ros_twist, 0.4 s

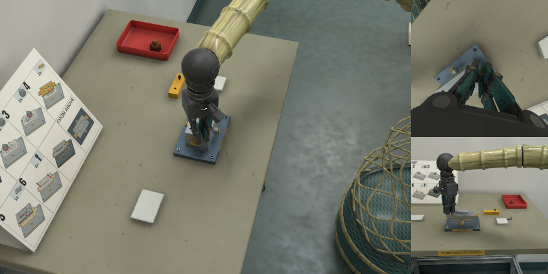R 868 142 98, 0 -1 -100, 96 27 0, 8. Camera 931 1039 1132, -6 -65 -76, -100 8 0

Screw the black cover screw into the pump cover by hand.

twist: {linear: {x: 0.040, y: -0.011, z: -0.002}, angular: {x: 0.00, y: -0.01, z: -2.11}}
gripper: {position: 0.000}
